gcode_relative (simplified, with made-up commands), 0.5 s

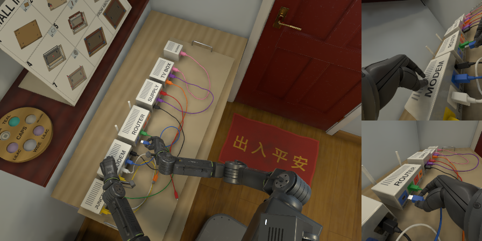R 664 -179 65, 71 17 -69, 22 -98 -1, 3, tips 13 29 104, 14 51 105, 6 38 52, -9 36 47, -18 35 43. L 733 -12 109, 36 -31 -88, -67 57 -47, 0, tips 13 -32 104, 13 -50 106, 5 -37 63, -8 -34 56, -18 -33 50. Base. Camera 307 168 1397, 20 -36 -91, -85 -53 3

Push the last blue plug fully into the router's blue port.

T1 G91 G1 X3.3 Y0.4 Z-4.2 A0.0 B0.1 C-0.2 S0.0
T2 G91 G1 X-0.9 Y0.3 Z-3.0 A0.0 B0.0 C0.0 S10.9
T2 M100 (thumb) 0.1 8.6 2.1
